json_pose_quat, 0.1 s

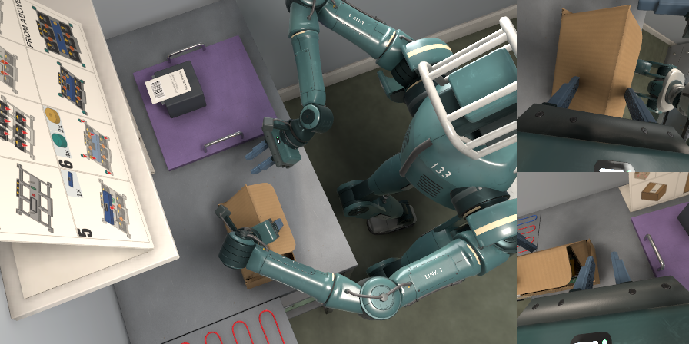R 493 -143 985, 76 2 -65, 3 -100 1, 30. L 527 30 981, -33 -35 -87, -93 -3 37, 83. Base. Camera 594 409 2301, -7 -37 -93, -95 30 -4
{"right": {"position": [0.493, -0.143, 0.985], "rotation": [0.002, -0.908, -0.015, -0.418], "gripper": 0.030}, "left": {"position": [0.527, 0.030, 0.981], "rotation": [0.251, 0.719, -0.649, -0.006], "gripper": 0.083}, "base": [0.000, 0.000, 0.000]}

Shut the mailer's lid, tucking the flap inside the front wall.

{"right": {"position": [0.524, -0.161, 1.017], "rotation": [0.004, -0.958, -0.019, -0.287]}, "left": {"position": [0.527, 0.031, 0.968], "rotation": [0.214, 0.718, -0.661, 0.032], "gripper": 0.072}}
